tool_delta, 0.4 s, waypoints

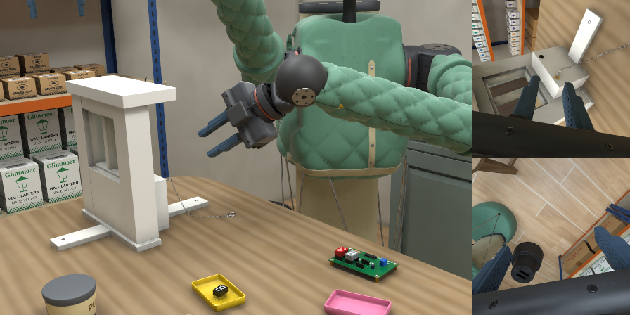R -450 33 1462, 0 100 0, -100 0 1, 110. L -57 262 1004, -77 56 31, 38 79 -48, 31. Camera 421, -1 28 96, 100 4 0

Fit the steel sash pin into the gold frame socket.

done
